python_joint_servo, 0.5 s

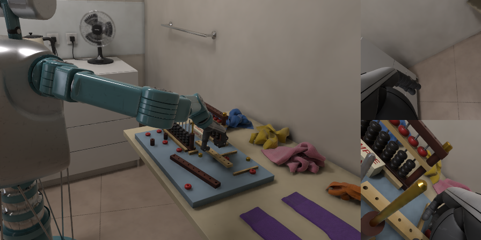R joints 83 81 -91 101 48 -53 62, 506 -506 853, -3 -6 -100, 91 -42 0, 23, tips 16 20 106, 17 72 108, 6 44 74. L joints -24 45 20 144 38 -80 26, 318 345 825, -14 0 -99, -99 0 14, 96, tips 15 12 123, 21 -106 124, 4 -106 125. Torso joints 259. Base. Camera -330 -959 1385, 74 54 -40, 61 -79 4
right.servo_j([1.440, 1.413, -1.593, 1.765, 0.833, -0.923, 1.075])
right.gripper.move(0.023)
right.move_thumb(0.016, 0.020, 0.106)
right.move_index(0.017, 0.072, 0.108)
right.move_middle(0.006, 0.044, 0.074)
left.servo_j([-0.425, 0.788, 0.354, 2.506, 0.672, -1.397, 0.449])
left.gripper.move(0.096)
left.move_thumb(0.015, 0.012, 0.123)
left.move_index(0.021, -0.106, 0.124)
left.move_middle(0.004, -0.106, 0.125)
torso.move(0.259)
base.move(0.000, 0.000, 0.000)

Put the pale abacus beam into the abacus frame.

right.servo_j([1.523, 1.401, -1.714, 1.762, 0.806, -0.900, 1.115])
right.move_thumb(0.016, 0.020, 0.107)
right.move_index(0.016, 0.073, 0.108)
right.move_middle(0.006, 0.044, 0.075)
left.servo_j([-0.426, 0.789, 0.358, 2.509, 0.675, -1.399, 0.450])
torso.move(0.258)
